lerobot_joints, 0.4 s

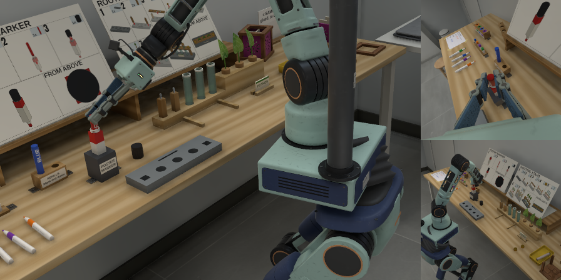R joints 37 26 40 121 76 28 -126, 560 162 961, 45 66 -60, 82 -57 -1, 16. Torso joints 289. Base. Camera -404 1167 1572, 47 -75 -47, -87 -49 -8
{"j1.pos": 36.9, "j2.pos": 26.3, "j3.pos": 39.7, "j4.pos": 121.2, "j5.pos": 75.9, "j6.pos": 28.2, "j7.pos": -125.9, "grip.pos": 12, "t1.pos": 289.0, "forward.pos": 0.0, "left.pos": 0.0, "turn_left.pos": 0.0}

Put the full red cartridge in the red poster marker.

{"j1.pos": 37.1, "j2.pos": 28.4, "j3.pos": 40.0, "j4.pos": 121.6, "j5.pos": 77.9, "j6.pos": 27.0, "j7.pos": -129.3, "grip.pos": 36, "t1.pos": 289.0, "forward.pos": 0.1, "left.pos": 0.3, "turn_left.pos": 0.0}
